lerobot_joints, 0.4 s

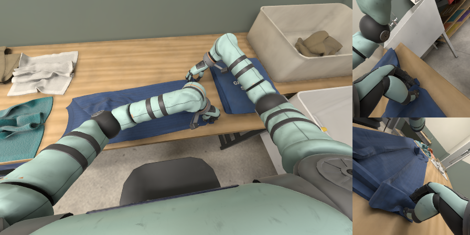R joints 54 38 -24 74 115 -103 -31, 562 -178 815, 0 0 -100, 0 100 0, 10, tips 13 31 102, 18 51 104, 3 55 104. L joints 65 5 -61 94 75 -81 21, 342 -194 814, 0 0 -100, 1 100 0, 9, tips 13 -32 103, 18 -51 104, 4 -56 104. Torso joints 194. Base. Head -9 54. Camera 157 -12 1290, 41 -9 -91, -15 -99 3
{"right_j1.pos": 53.9, "right_j2.pos": 37.7, "right_j3.pos": -24.2, "right_j4.pos": 74.3, "right_j5.pos": 114.6, "right_j6.pos": -103.2, "right_j7.pos": -31.0, "right_grip.pos": 12, "right_thumb_x.pos": 13.1, "right_thumb_y.pos": 31.0, "right_thumb_z.pos": 102.5, "right_index_x.pos": 17.7, "right_index_y.pos": 51.3, "right_index_z.pos": 104.1, "right_middle_x.pos": 3.5, "right_middle_y.pos": 55.1, "right_middle_z.pos": 104.1, "left_j1.pos": 64.7, "left_j2.pos": 4.6, "left_j3.pos": -61.2, "left_j4.pos": 94.1, "left_j5.pos": 75.3, "left_j6.pos": -81.2, "left_j7.pos": 21.4, "left_grip.pos": 11, "left_thumb_x.pos": 12.9, "left_thumb_y.pos": -31.9, "left_thumb_z.pos": 102.6, "left_index_x.pos": 17.6, "left_index_y.pos": -51.4, "left_index_z.pos": 103.8, "left_middle_x.pos": 3.5, "left_middle_y.pos": -55.8, "left_middle_z.pos": 104.4, "t1.pos": 193.5, "forward.pos": 0.0, "left.pos": 0.0, "turn_left.pos": 0.0, "pan.pos": -8.6, "tilt.pos": 54.5}

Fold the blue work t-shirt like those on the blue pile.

{"right_j1.pos": 54.1, "right_j2.pos": 37.1, "right_j3.pos": -24.5, "right_j4.pos": 74.3, "right_j5.pos": 114.0, "right_j6.pos": -102.8, "right_j7.pos": -30.7, "right_grip.pos": 0, "right_thumb_x.pos": 18.1, "right_thumb_y.pos": 62.0, "right_thumb_z.pos": 84.5, "right_index_x.pos": 16.7, "right_index_y.pos": 30.3, "right_index_z.pos": 94.1, "right_middle_x.pos": 3.4, "right_middle_y.pos": 43.1, "right_middle_z.pos": 99.6, "left_j1.pos": 64.2, "left_j2.pos": 5.5, "left_j3.pos": -61.4, "left_j4.pos": 94.8, "left_j5.pos": 75.3, "left_j6.pos": -81.1, "left_j7.pos": 21.2, "left_grip.pos": 0, "left_thumb_x.pos": 18.1, "left_thumb_y.pos": -63.1, "left_thumb_z.pos": 84.8, "left_index_x.pos": 16.6, "left_index_y.pos": -30.4, "left_index_z.pos": 93.9, "left_middle_x.pos": 3.4, "left_middle_y.pos": -42.6, "left_middle_z.pos": 99.7, "t1.pos": 193.3, "forward.pos": -0.1, "left.pos": 0.1, "turn_left.pos": 0.0, "pan.pos": -8.6, "tilt.pos": 54.4}
